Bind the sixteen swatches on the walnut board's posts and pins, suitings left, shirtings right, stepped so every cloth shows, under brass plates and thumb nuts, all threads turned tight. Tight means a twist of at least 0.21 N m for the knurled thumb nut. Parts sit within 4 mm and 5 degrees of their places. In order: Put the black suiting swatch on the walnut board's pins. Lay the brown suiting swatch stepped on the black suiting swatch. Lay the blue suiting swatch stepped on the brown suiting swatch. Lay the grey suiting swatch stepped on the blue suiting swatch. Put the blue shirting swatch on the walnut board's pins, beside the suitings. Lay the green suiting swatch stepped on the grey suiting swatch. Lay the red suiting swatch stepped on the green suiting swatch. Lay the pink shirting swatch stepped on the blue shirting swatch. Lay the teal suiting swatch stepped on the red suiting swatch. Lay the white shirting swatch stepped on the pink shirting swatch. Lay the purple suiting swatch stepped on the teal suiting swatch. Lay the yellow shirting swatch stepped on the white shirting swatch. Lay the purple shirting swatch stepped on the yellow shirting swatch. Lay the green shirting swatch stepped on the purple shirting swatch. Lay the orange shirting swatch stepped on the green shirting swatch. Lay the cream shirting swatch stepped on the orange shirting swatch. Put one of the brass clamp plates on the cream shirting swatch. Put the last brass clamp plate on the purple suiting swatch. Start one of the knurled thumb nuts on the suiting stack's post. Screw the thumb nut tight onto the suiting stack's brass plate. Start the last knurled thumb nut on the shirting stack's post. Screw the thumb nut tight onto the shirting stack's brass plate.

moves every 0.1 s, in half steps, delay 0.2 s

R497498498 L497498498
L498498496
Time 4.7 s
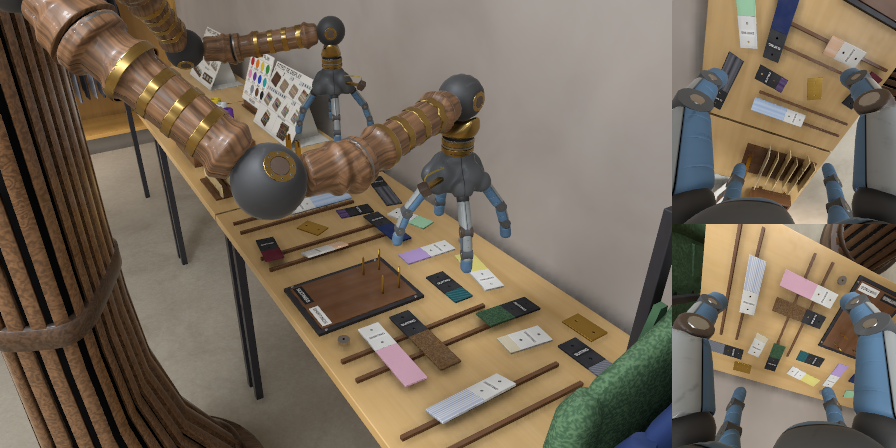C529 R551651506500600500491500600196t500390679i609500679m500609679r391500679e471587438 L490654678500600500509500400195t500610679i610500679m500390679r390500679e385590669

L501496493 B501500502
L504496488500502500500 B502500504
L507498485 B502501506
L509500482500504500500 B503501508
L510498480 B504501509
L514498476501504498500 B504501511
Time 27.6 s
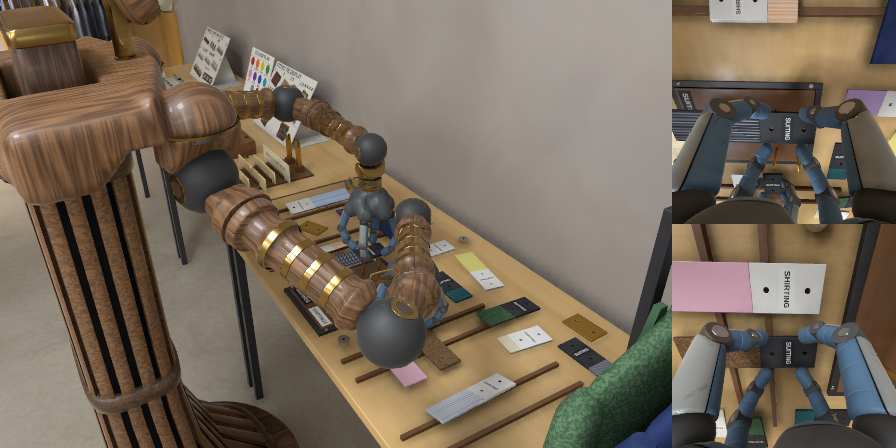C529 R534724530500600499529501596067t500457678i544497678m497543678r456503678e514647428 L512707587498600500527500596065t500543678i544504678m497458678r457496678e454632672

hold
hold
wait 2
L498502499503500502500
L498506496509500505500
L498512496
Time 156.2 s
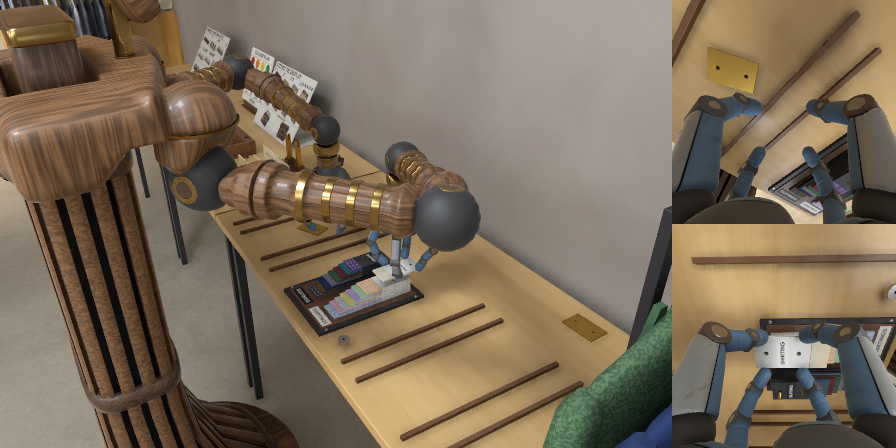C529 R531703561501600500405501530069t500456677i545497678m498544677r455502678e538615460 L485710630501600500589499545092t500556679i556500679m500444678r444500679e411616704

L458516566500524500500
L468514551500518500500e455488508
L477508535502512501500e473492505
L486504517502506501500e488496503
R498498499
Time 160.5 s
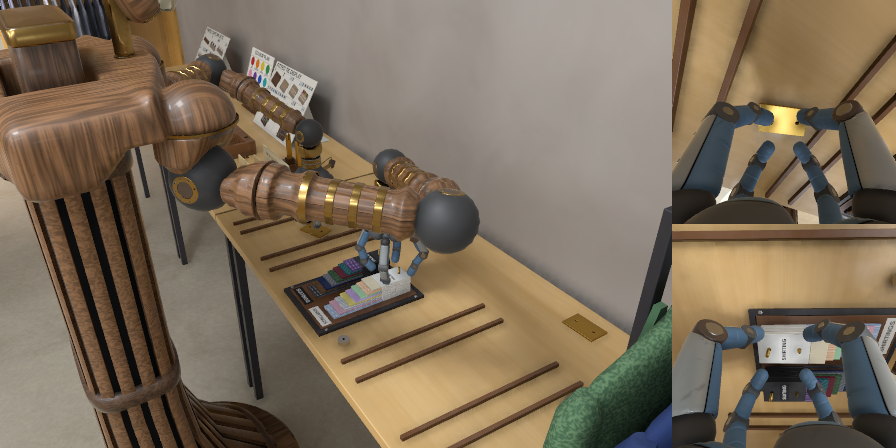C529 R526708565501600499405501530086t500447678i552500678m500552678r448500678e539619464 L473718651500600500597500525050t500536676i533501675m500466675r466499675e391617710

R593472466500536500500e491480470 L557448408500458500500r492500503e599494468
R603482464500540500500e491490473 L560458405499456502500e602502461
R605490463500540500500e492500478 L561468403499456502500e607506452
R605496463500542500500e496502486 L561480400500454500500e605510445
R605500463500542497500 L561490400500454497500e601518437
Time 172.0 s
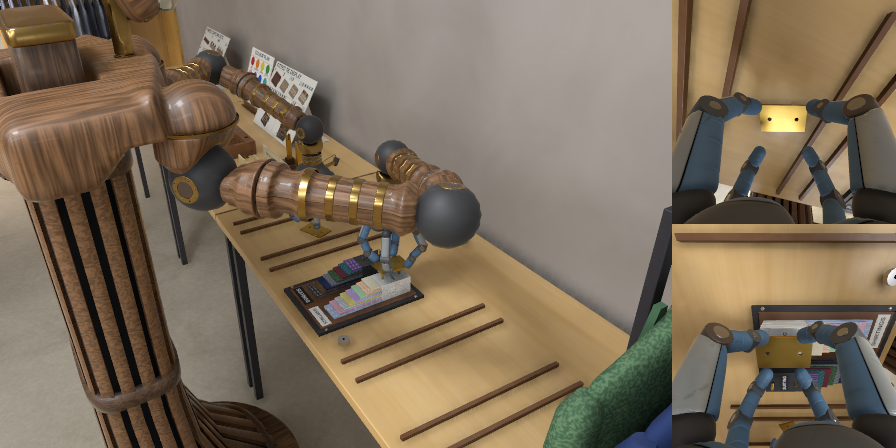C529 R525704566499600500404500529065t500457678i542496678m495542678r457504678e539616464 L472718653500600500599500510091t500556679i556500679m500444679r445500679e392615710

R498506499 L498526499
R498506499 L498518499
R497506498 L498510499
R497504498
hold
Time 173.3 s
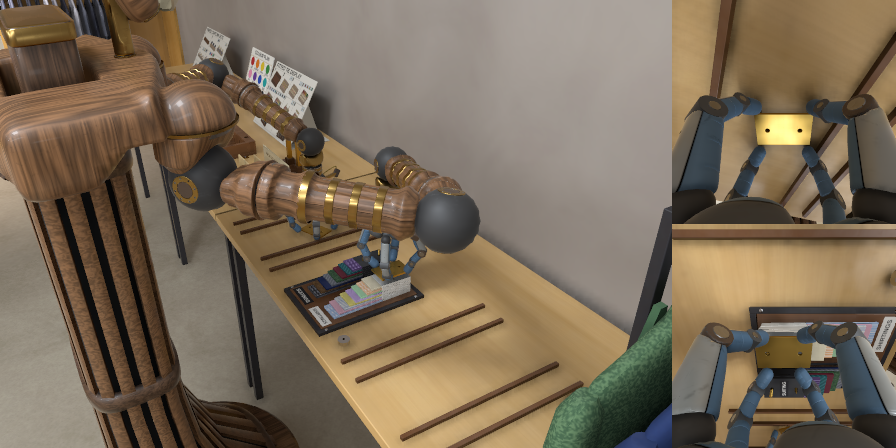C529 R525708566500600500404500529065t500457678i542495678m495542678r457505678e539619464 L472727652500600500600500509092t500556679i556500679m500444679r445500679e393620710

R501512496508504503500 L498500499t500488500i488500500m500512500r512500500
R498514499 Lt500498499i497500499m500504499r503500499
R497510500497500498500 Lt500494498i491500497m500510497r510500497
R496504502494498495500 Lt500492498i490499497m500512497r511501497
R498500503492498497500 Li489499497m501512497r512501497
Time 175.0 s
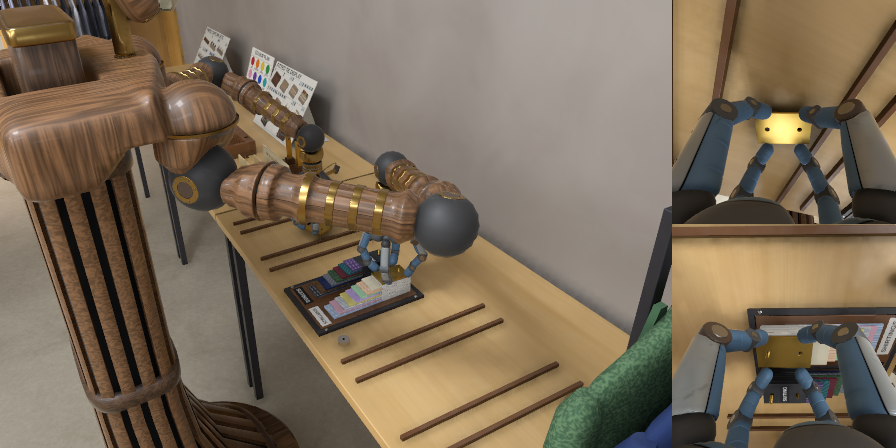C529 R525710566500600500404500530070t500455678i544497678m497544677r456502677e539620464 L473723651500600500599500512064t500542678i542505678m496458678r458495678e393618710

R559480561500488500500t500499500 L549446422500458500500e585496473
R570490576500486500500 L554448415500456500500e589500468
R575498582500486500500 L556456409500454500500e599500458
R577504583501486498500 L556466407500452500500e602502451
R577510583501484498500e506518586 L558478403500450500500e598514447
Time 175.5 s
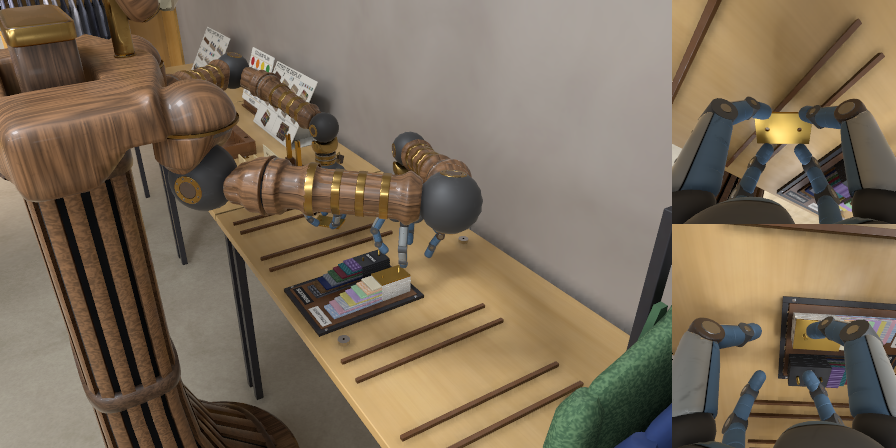C529 R538703579500600499402500521093t500444679i556500679m500556679r444500679e542616477 L485708632500600500589500545065t500542678i542505678m496458678r458495678e413615704

R578514582502484497500e502512591 L560486402498450499500e598516437
R577520583502486497500e497518594 L558494403500450497500
R577524583502486497500e492528601 L555500408501452498500
R576526581502484497500e487526604 L549500419498458499500
R572530577501486496500e480524606 L542502431498464499500
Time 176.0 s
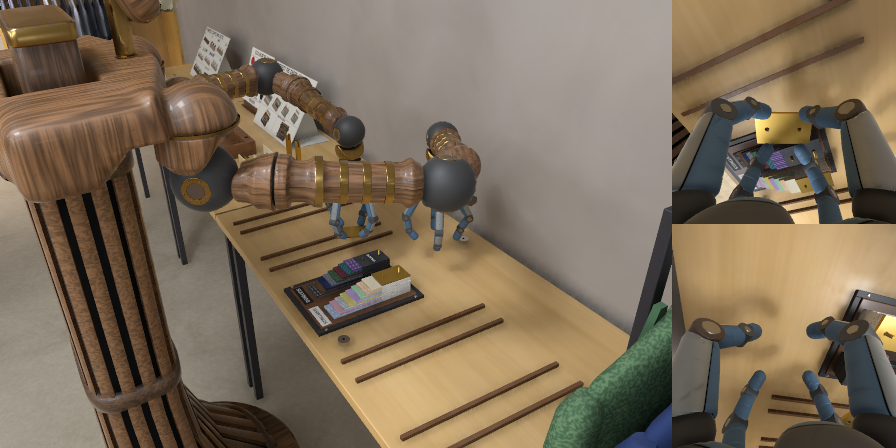C529 R558706600499600499400499508092t500444679i556500679m500556679r444500679e544619501 L500703608499600500562500578065t500542678i542505678m496458678r458495678e440617687

R562526570502488494500e476524601 L530500450500472497500
R551522558502490494500e474522591 L518500464500482497500
R539516544501492496500e472516577 L508498481498492499500
R526510531501494496500
R512504514
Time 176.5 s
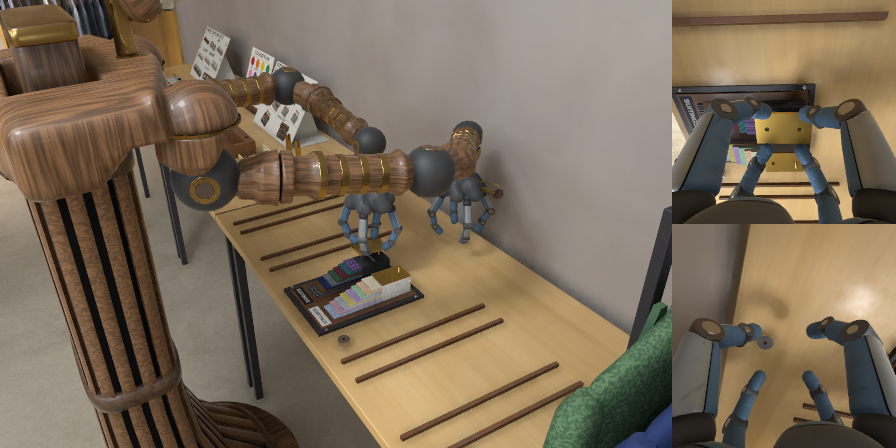C529 R578714621498600499400498494092t500444679i556500679m500556679r444500679e539625529 L513704589499600501531500595065t500542678i542505678m496458678r458495678e455620673

R502502501
hold
hold
hold
L499498502
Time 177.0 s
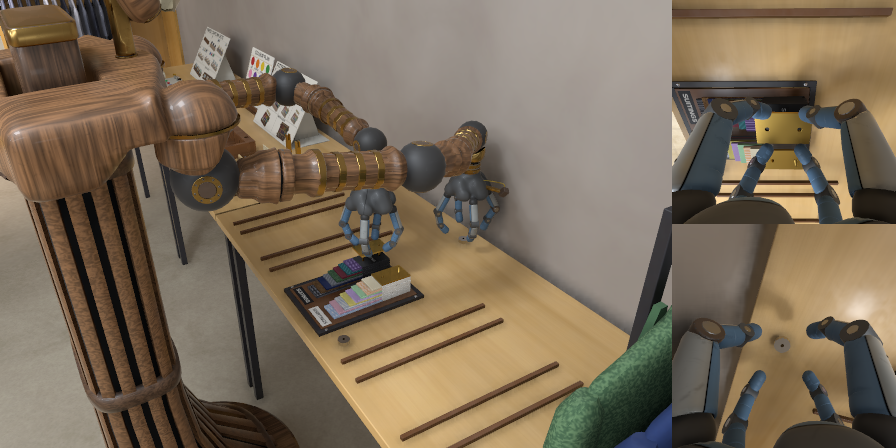C529 R584716627500600500400500491092t500444679i556500679m500556679r444500679e536626535 L513704587500600500529500596065t500542678i542505678m496458678r458495678e455620673

hold
hold
R497502500t500502501i496500500m500497500r503500500 L497500500501498498500
R498508503t500508501i491500500m500491500r509500500 L497504500500496497500
R498510503t500512500i487500500m500488500r512500500 L497508500
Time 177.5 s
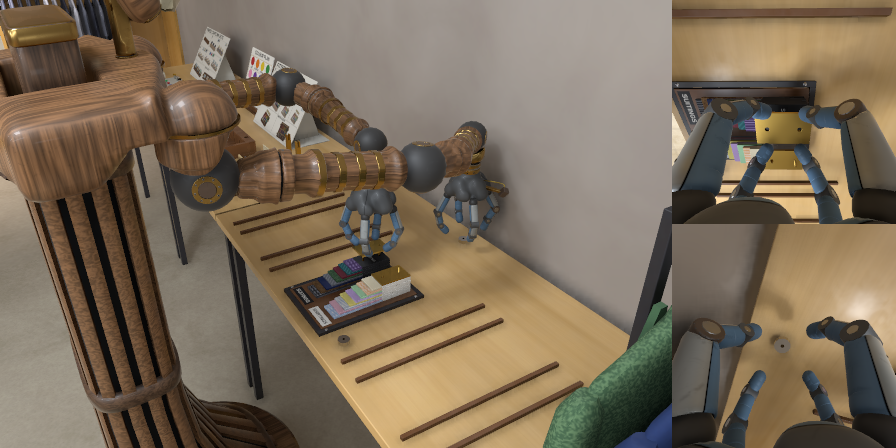C529 R584716627500600500400500491092t500444679i556500679m500556679r444500679e536626535 L513704588500600500529500596065t500542678i542505678m496458678r458495678e455620673

R498510503t500513500i487500500m500488500r512500500 L499508502
R498510503t500513500i487500500m500487500r513500500 L499506502
R496510502t500505499i498500499m500495499r504500499 L498506499
R497510500t500505498i492500497m500493498r507500498 L497506498
R497512500t500503500i496500500m500497500r503500500 L497506498t500494498i491495497m504509497r509505497
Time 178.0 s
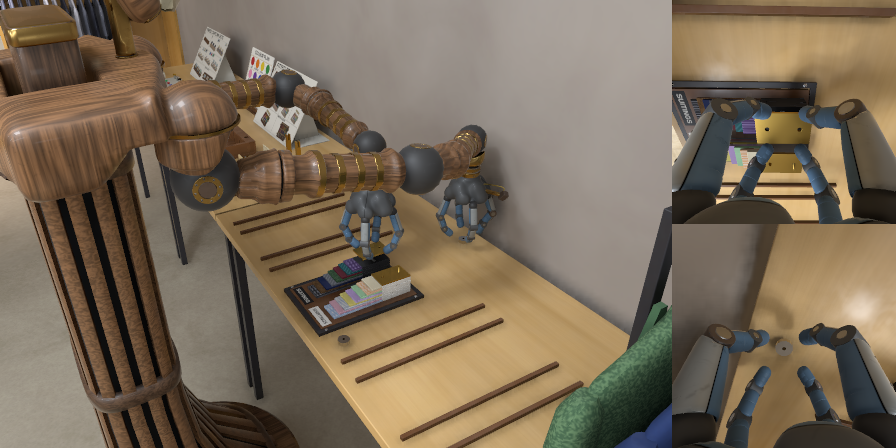C529 R584720628500600500400500491063t500460679i541500680m500542679r459500679e535628537 L513706588501600500528500596065t500542678i542505678m496458678r458495678e455622673

R497514500t500504501m500496501r504500501 Lt500493498i490495497m504510497r511505497
R498512499t500502501i498500501m500497501r503500501 Lm504511496r511505496
R498510499t500503498i495500498m500495498r505500498
R496508499t500500499i499500500m500498500r501500500 Lm504510497r510505497
R496506499 Lt500494498i491495497m504509497r509505497
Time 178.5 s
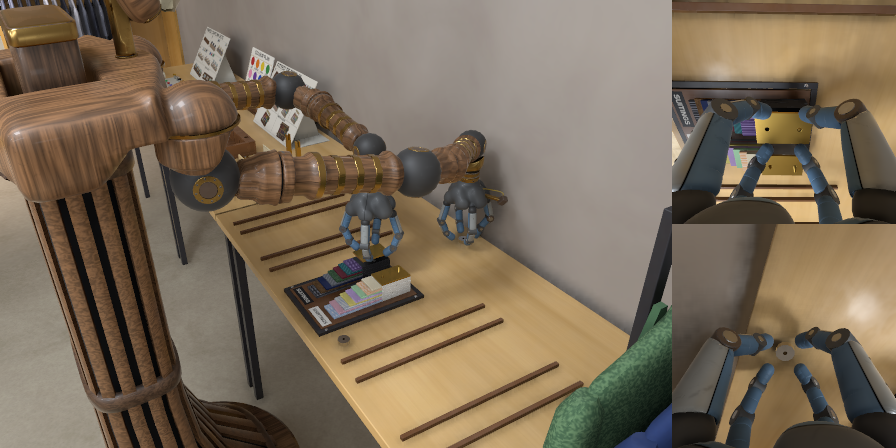C529 R584724628500600500400500491050t500466679i535500679m500535679r465500679e534631539 L513708588501600500528500596064t500542678i542505678m496458678r458495678e455623673

R498504499t500499501r499500501 L497498500i492495497m504508497
R498504499 Lt500495498i493495497r508505497
R496504499 Lm504507497
Lm504507498r507505498
Li493495498
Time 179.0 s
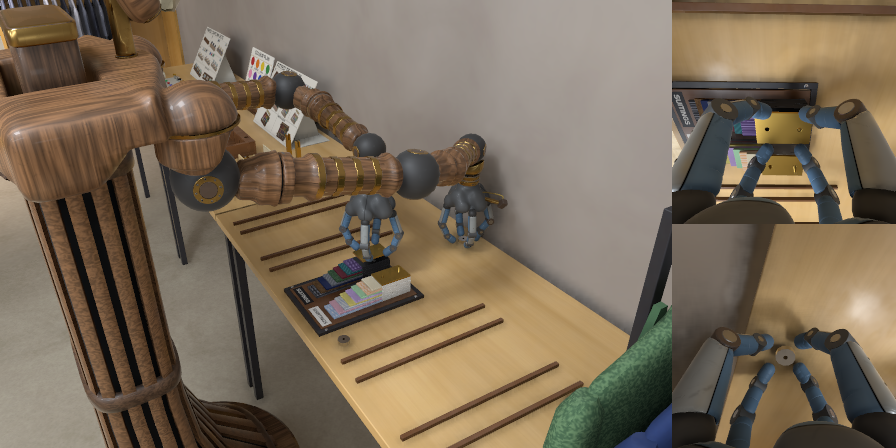C529 R584726628500600500400500491048t500466679i534500679m500534679r466500679e534632539 L513708588501600500528500596064t500542678i542505678m496458678r458495678e455623673

Lt500494498i492495497m504509497r509505497
Li491495497
Rm500501500
Li492495497
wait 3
Rt500502500i497500500m500497500r503500500 L500502497505502504500
Rt500508500i491500500m500491500r508500500 L501506496509504507500
Rt500512500i487500500m500488500r512500500 L501510496506504505500
Rt500512500i487500500m500487500r512500500 L498512499
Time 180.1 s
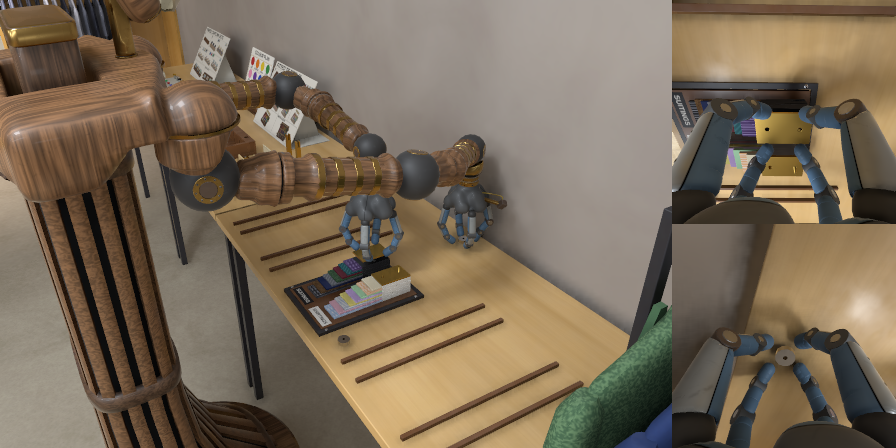C529 R584726628500600500400500491048t500466679i534500679m500534679r466500679e534632539 L513708588500600500528500596064t500542678i542505678m496458678r458495678e456623672

Rt500501500i496500499m500497499r503500499 L497510500497500498500
R497500500t500502498i494500496m500494496r505500496 L498506503494498498500
Rt500505496i490500493m500490493r509500494 L498500503492498497500
Rt500507496i489500494m500489494r511500494 L498500503495498496500
Rt500503498i494501497m500495497r506500497 L497500500
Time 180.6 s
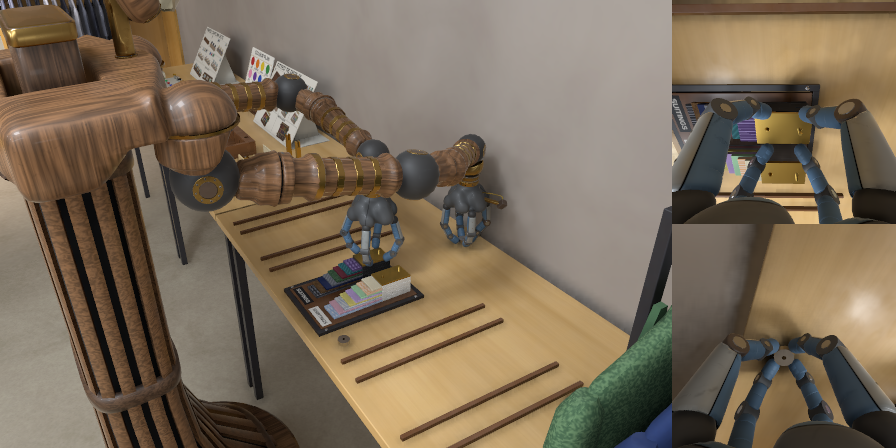C529 R584726628500600500400500491028t500476679i523500679m500523679r476500679e534632539 L514711588498600501529499596064t500542678i542505678m496458678r458495678e456625671

Rm500495498
Rm499495498
hold
hold
hold
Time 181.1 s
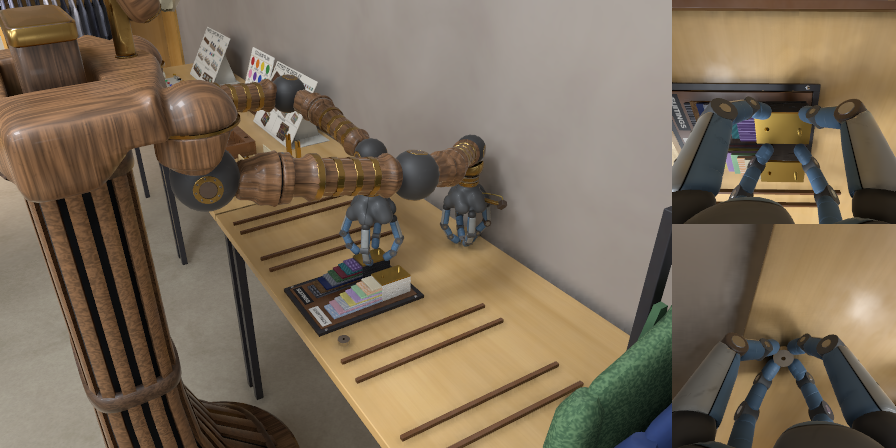C529 R584727628500600500400500491025t500477678i522499678m500522678r477500678e534632539 L513711588500600499528501596064t500542678i542505678m496458678r458494678e455625672

hold
R496496499
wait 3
R497486498 Lt500497499i494496498m504506498r506504498
R494474498500498500500 L497496500t500505500i503496500m504497500r497504500
R482462491500490500500i495501498e508480483 L497484500t500514501i513496501m504486501r486504501
R468454480502480501500e520470465 L493470502t500517501i517496501m504482501r482504501
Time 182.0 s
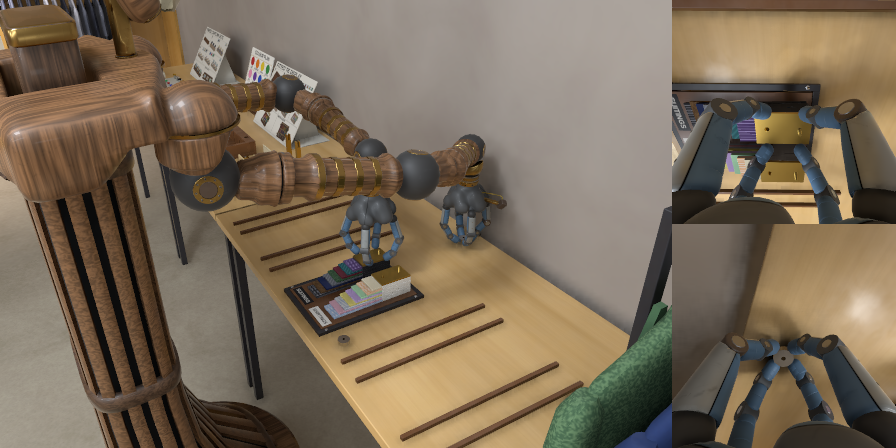C529 R584726628500600500400500491025t500477677i522499678m500522678r477500678e534632539 L513711588500600500528501596064t500542678i542505678m496458678r458494678e455625672

R448448469502466501500i494501497m499494497r507499497 L473462512i515498501m502485501r485503501
R430446460500454500500t500504498i493501496m499493496r508499496 L453462524i508499500m501492500r492502500
R418444453499446502500t500505498i491501496m499492496r509499496 L430470537e453482550
R412446451499442502500m499491496r510500495 L413482546e439486559
R407454450499438502500 L405490553e428494563
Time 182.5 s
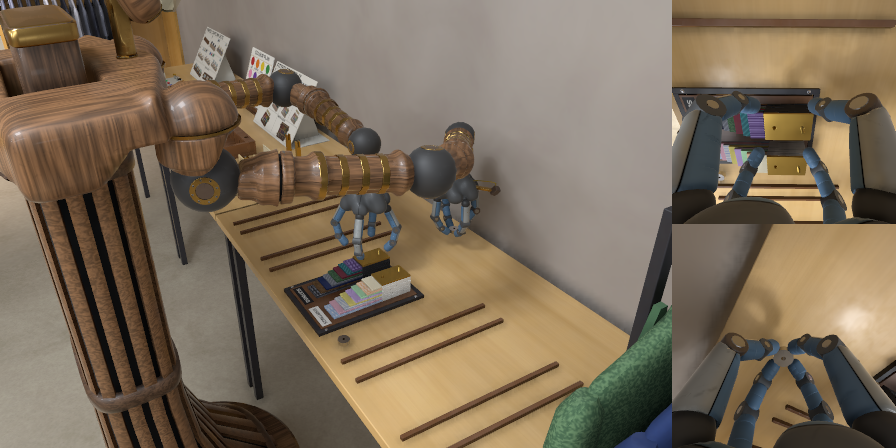C529 R575715623501600501404501471025t500477677i522500678m500522678r477500678e540624523 L510705590500600499528501596098t500559679i559500679m500442679r442499679e451622677

R405466446498436503500m499492496 L401496554e423494562
R402480443498434503500e507490447 L398498555
R401488442498432503500t500505497i491501495e504490450 L399498553
R401494442498432503500e502492458 L401500552502500501500
R404502444498436503500e500500467 L404504551
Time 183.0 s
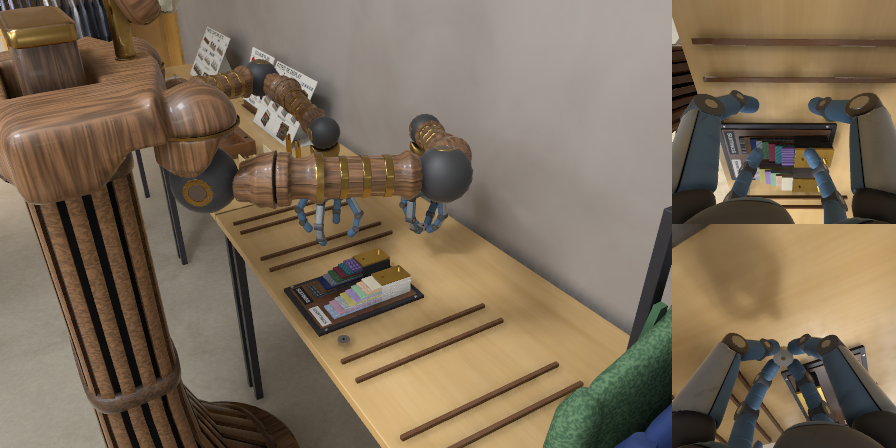C529 R548703608502600501442501419025t500477678i521499678m500521677r478500677e544616504 L482701605501600499528501596100t500560679i560500679m500440679r440500679e430618695

R416502452498444503500e500500474 L416502546
R430502460498452503500e500504477 L430504537
R446502468498464503500e500504487 L448504528
R463502476499474502500e500500490 L464502517
R480502487e500502497 L481502508
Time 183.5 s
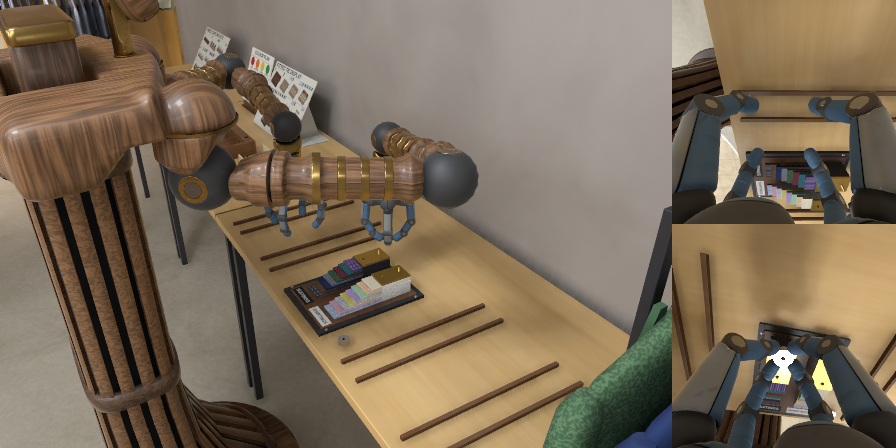C529 R524703594501600500495500400024t500478677i521499677m500521677r478500677e544614493 L458702618501600499528500596100t500560679i560500679m500440679r440500679e405616706

R494500495499496502500e500502503 Le496504502
Rt500504498i494501497m499494497r508499496
Rt500503499i495501498m499496498r506499497 L498498499
hold
hold
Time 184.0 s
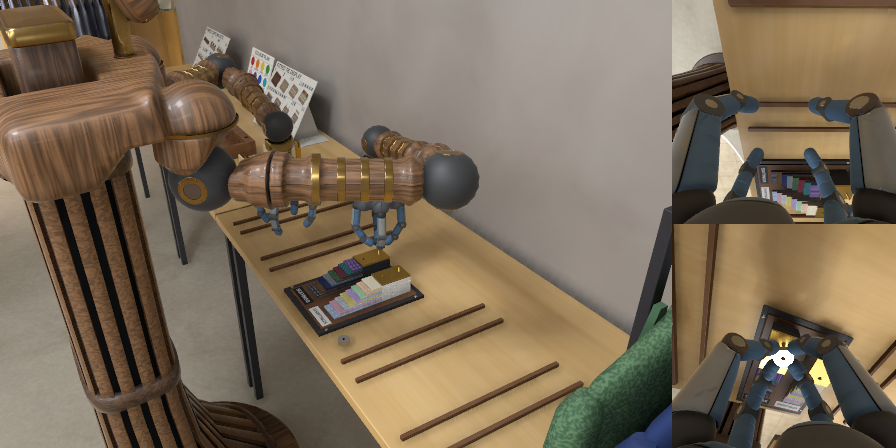C529 R519704591500600500507500400024t500478677i521499677m500521677r478500677e544614492 L454703621500600500528500596100t500560679i560500679m500440679r440500679e399616708

hold
hold
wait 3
R498500499
hold
hold
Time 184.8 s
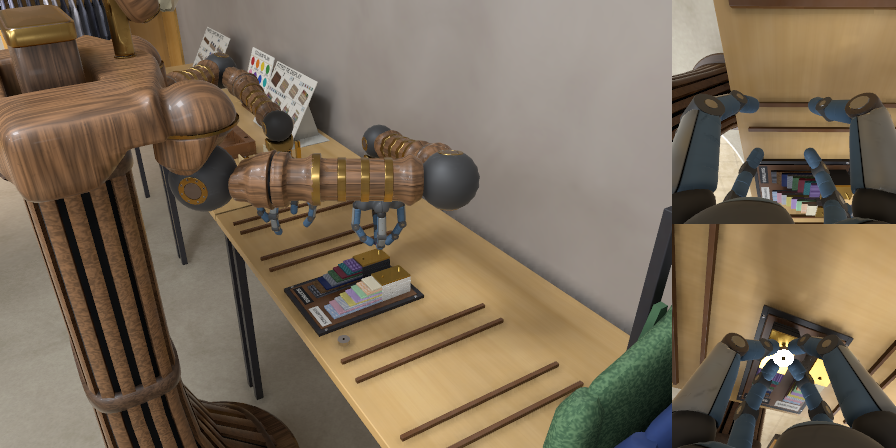C529 R519704591500600499507499400025t500477678i522500678m500522678r477499677e544614492 L454702621500600500528500596100t500560679i560500679m500440679r440500679e399616708

hold
R500502497
R500506497
R498510499
R498510499i494500497m500495498r506500497
R498508499
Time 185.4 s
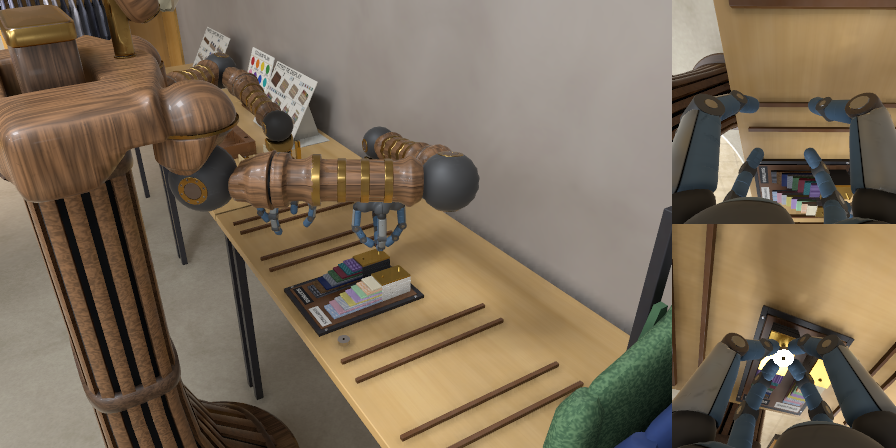C529 R519705591500600499507499400025t500477678i522500678m500522678r477499677e544614492 L454702621500600500528500596100t500560679i560500679m500440679r440500679e399616708

R498508499
R498506499
R498504499
R498502499
hold
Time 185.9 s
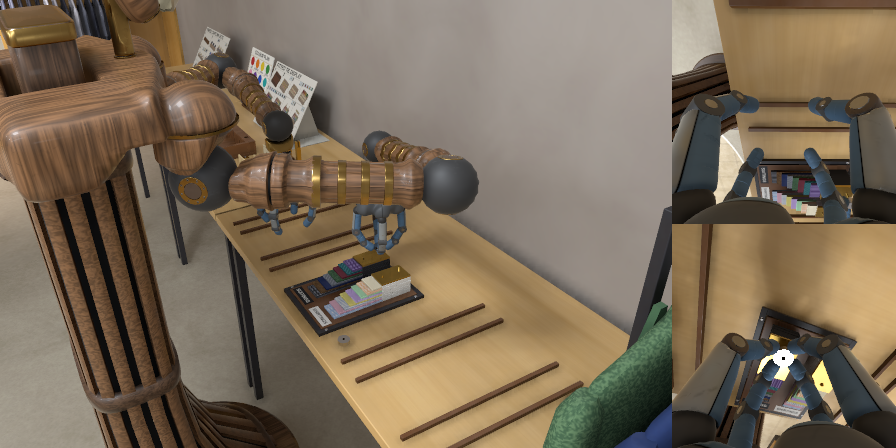C529 R519708591500600499507499400025t500477678i522499678m500522678r477500677e544616492 L454702621500600500528500596100t500560679i560500679m500440679r440500679e399616708

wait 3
R498502499t500506497i491500495m499491496r510500495
R498506499t500507497i490500495r511500495
R498506499m499490496
R498504499502502501500m499490495r511499495
R498502499502516501500
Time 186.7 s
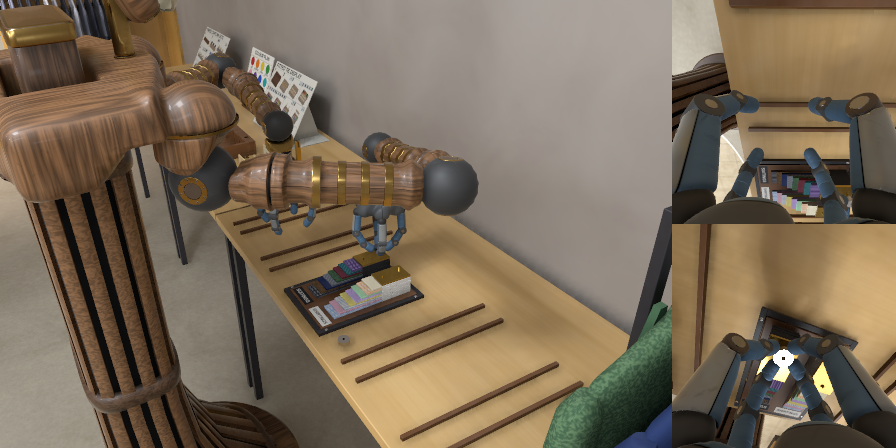C529 R519709591500600499507499400024t500478677i521499678m500522678r478500677e544617492 L454702621500600500528500596100t500560679i560500679m500440679r440500679e399616708

R500498497501534498500i490501495
R498498499501560498500t500507496i488501494m498488494r513498493e499510502
R498498499500580500500t500509495i486501493m498486493r515498492
R498498499500590500500t500510495i484501492m498484492r517498491e499514502
R498498499500592500500i485501492
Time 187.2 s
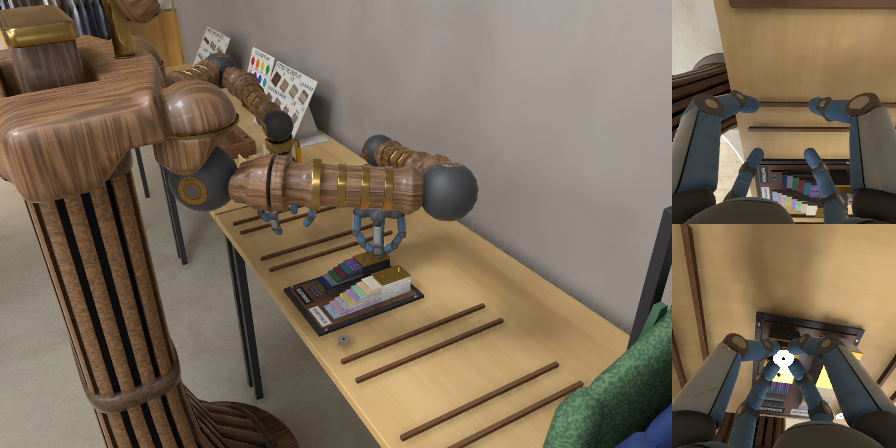C529 R519710591500600500487500401024t500478678i521499677m500521678r478501678e544619491 L454702621500600500528500596100t500560679i560500679m500440679r440500679e399616708

R498496499500590500500t500509495
R498496499500590500500
R498498499500592500500m498485491e497520500
R498498499500592500500
R498498499500590500500
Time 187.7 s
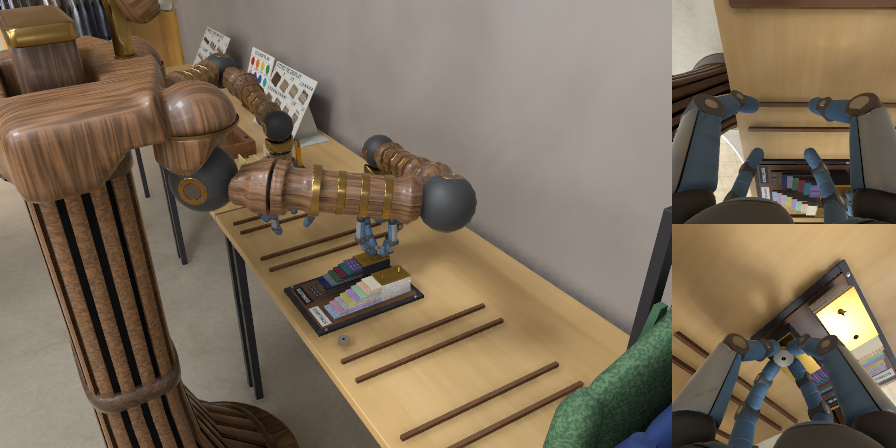C529 R519710590500600500412500453023t500479677i521499677m500521678r478501677e543625490 L454702621500600500528500596100t500560679i560500679m500440679r440500679e399616708

R498496499500590500500e496520505
R500496500500592500500
R500498500500592500500
R498496499500590500500i485502492m497485492r516497491e495526503
R498496499500590500500
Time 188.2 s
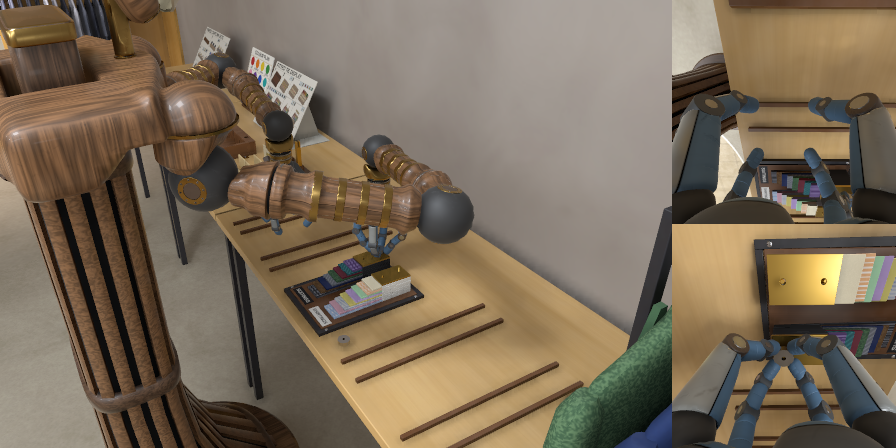C529 R519710591500600500405500530023t500479677i521499677m501521677r478501677e542631489 L454702621500600500528500596100t500560679i560500679m500440679r440500679e399616708

R498498499500592500500
R498496499500592500500e493524505
R498496499500590500500
R498498499500590500500
R498496499500592500500e491532505
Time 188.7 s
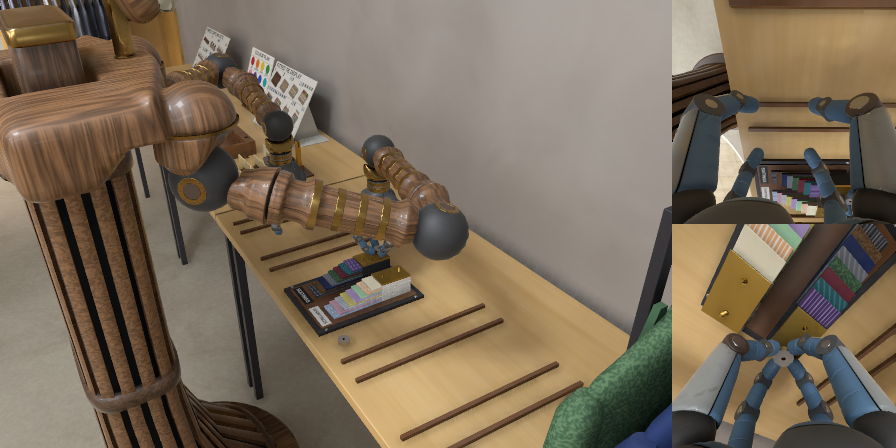C529 R519710591500600500472500596023t500478677i521499677m500521677r478500677e541639489 L454702621500600500528500596100t500560679i560500679m500440679r440500679e399616708

R498496499500592500500
R498496499500590500500e490530503
R498496499500590500500
R498498499500590500500
R498496499500590500500e487534507
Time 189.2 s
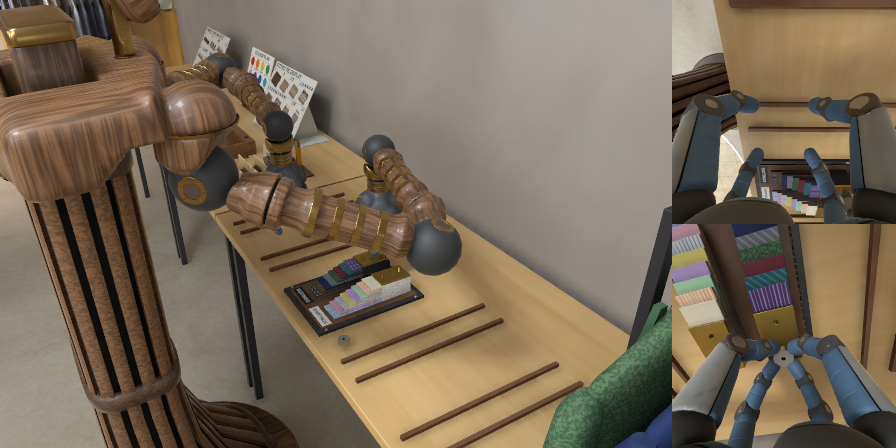C529 R519710591500600500557500582023t500478677i521499677m500521677r478500677e538648489 L454702621500600500528500596100t500560679i560500679m500440679r440500679e399616708

R498496499500592500500
R498496499500592500500e485534509
R498496499500590500500
R498496499498590499500
R498496499500592497500e481536511
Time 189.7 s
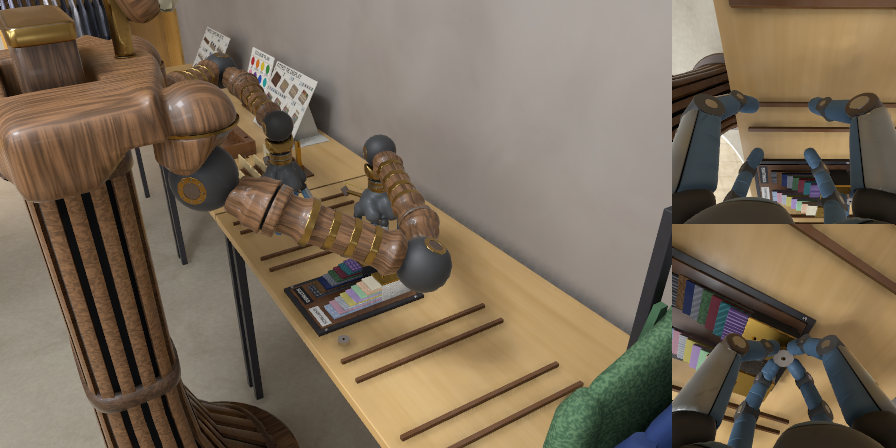C529 R519710591499600500600501508023t500478677i521499677m500521677r478500677e534658489 L454702621500600500528500596100t500560679i560500679m500440679r440500679e399616708

R498496499501592498500
R498496499500590500500e479538511
R498496499500584500500
R498496499498552499500
hold
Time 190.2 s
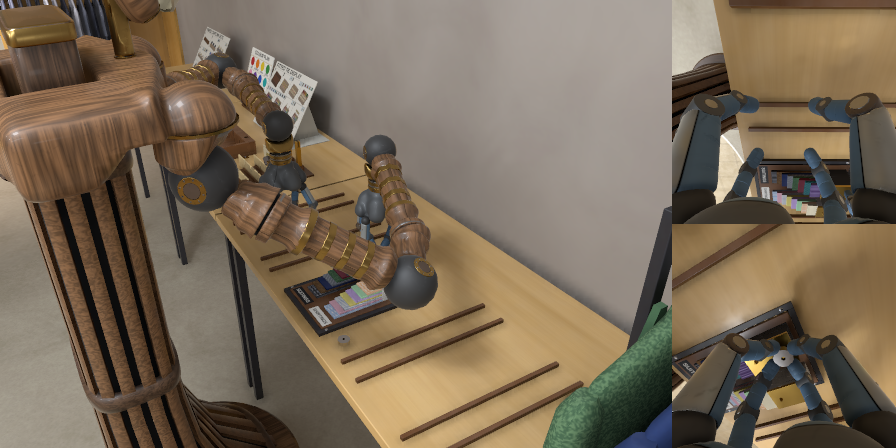C529 R519710591499600500569501428023t500478677i521499677m500521677r478500677e527670491 L454702621500600500528500596100t500560679i560500679m500440679r440500679e399616708

Ri486503493
hold
Rt500507496i489502494m499489494r513498493
R497496500500498500500t500502499i496500498m500496498r505499498e510484497
R497496500500496500500t500499500i501500500m500501500r499500500e517474495
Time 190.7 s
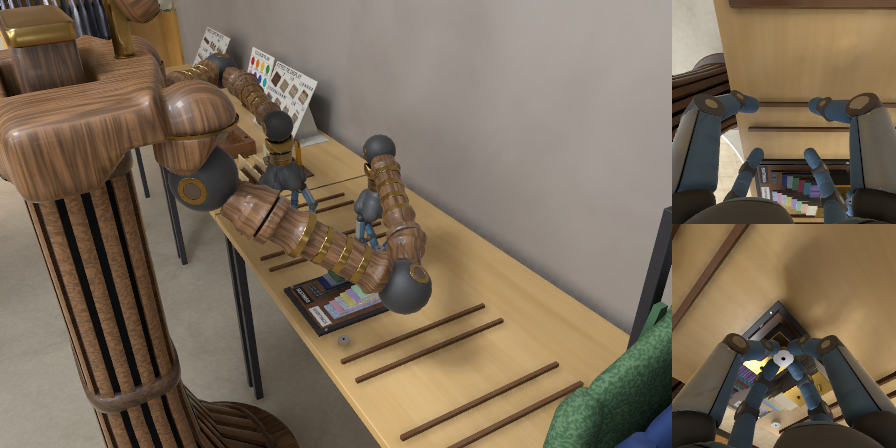C529 R519710591500600500551500414023t500478677i521500678m500521677r478500677e526673492 L454702621500600500528500596100t500560679i560500679m500440679r440500679e399616708

R498498499500492500500t500498500m500501500r499500500e517474495
R498498499500482500500t500498500i502500500m500501500r498500500e517472495
R498498499502452501500t500498500i502500500m500502500r498500500
R498498499502424501500t500497500i503499499m500503499r497500499e521462493
R497498498500412500500r497500499
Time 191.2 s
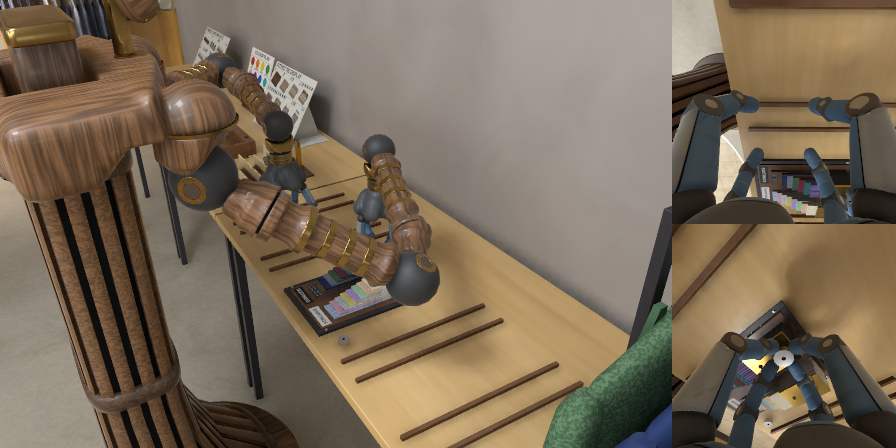C529 R519710591500600499562499422029t500476678i523500678m499524678r475500678e529667491 L454702621500600500528500596100t500560679i560500679m500440679r440500679e399616708

R498498499500410500500t500498500i503500500m500503500r498500500e521458496
R498498499502410501500t500498501i504500501r498500501
R500496497502410501500t500498501m501503501r498500501e517460495
R498498496500408500500t500498501i503500501
R500498497500408500500r499500501
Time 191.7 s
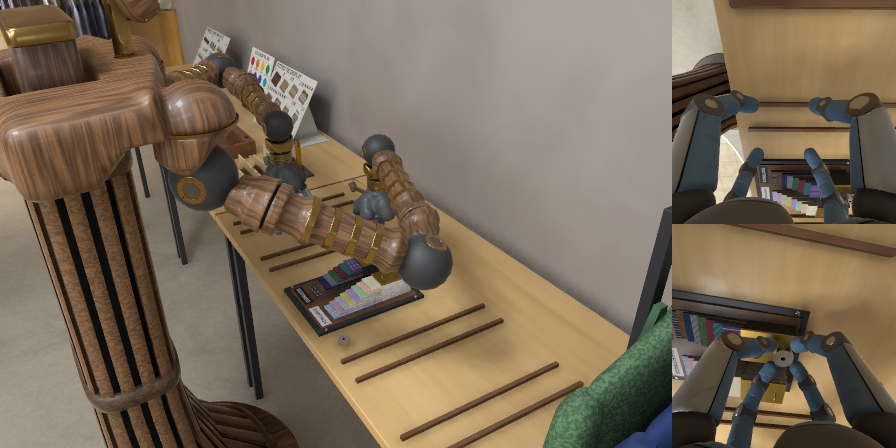C529 R519710591500600500599500487035t500473678i527500678m499527678r472500678e534656489 L454702621500600500528500596100t500560679i560500679m500440679r440500679e399616708

R498498499500410500500e513466503
R500498500500410500500t500499500
R498498499502410501500e512464501
R498498499502410501500
R500496497500410500500
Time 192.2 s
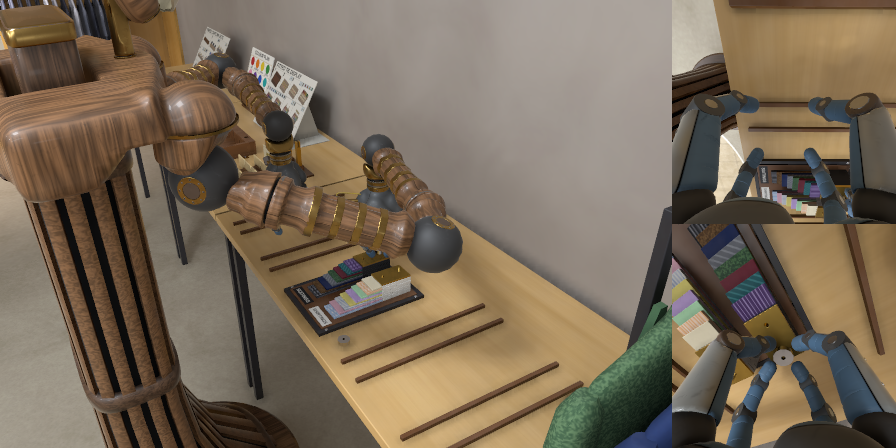C529 R519710591501600500567500575039t500471679i529500678m500529678r471500679e538646489 L454702621500600500528500596100t500560679i560500679m500440679r440500679e399616708

R497498498500408500500e508470506
R498498499500408500500
R498498499500410500500
R498498499500410500500e506472505
R498498499500410500500
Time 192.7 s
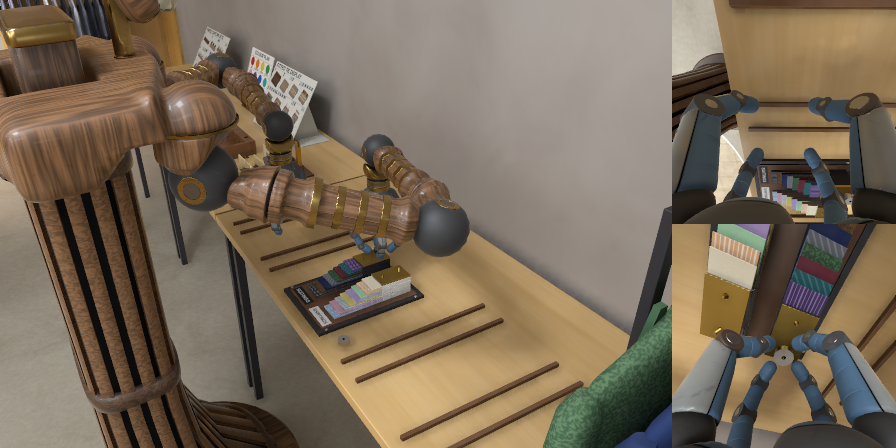C529 R519710591500600500484500599039t500470679i529500678m500529678r471500679e541637489 L454702621500600500528500596100t500560679i560500679m500440679r440500679e399616708

R500498497500410500500
R498498499500410500500e506474502
R498498499500408500500
R498498499500408500500
R500498497500410500500e503478505
